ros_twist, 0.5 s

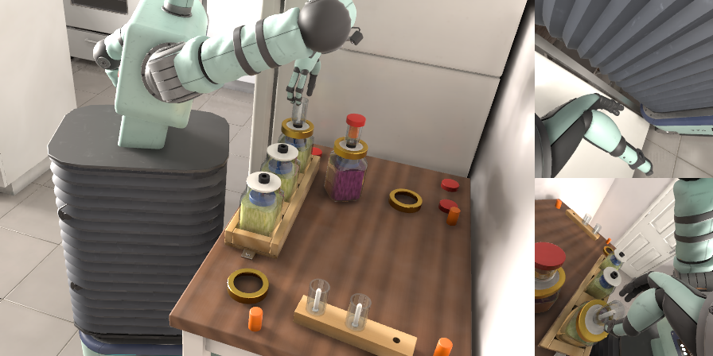R 356 -135 1033, 0 0 -100, -58 -81 0, 45, tips 13 10 105, 18 68 105, 3 68 105. L 53 285 513, 0 0 -100, -65 76 0, 81, tips 13 10 103, 18 -89 104, 3 -89 105. Base. Camera 183 -1212 1521, 9 83 -55, 100 -5 8

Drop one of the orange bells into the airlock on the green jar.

right_twist: {linear: {x: 0.167, y: -0.083, z: 0.020}, angular: {x: -0.01, y: -0.01, z: 0.60}}
right_gripper: {position: 0.048}
right_thumb: {thumb_x: 0.000, thumb_y: 0.000, thumb_z: 0.000}
right_index: {index_x: 0.000, index_y: 0.000, index_z: 0.000}
right_middle: {middle_x: 0.000, middle_y: 0.000, middle_z: 0.000}
left_twist: {linear: {x: 0.000, y: 0.000, z: 0.000}, angular: {x: 0.00, y: 0.00, z: 0.00}}
left_gripper: {position: 0.081}
left_thumb: {thumb_x: 0.000, thumb_y: 0.000, thumb_z: 0.000}
left_index: {index_x: 0.000, index_y: 0.000, index_z: 0.000}
left_middle: {middle_x: 0.000, middle_y: 0.000, middle_z: 0.000}
cmd_vel: {linear: {x: 0.000, y: 0.000}, angular: {z: 0.000}}
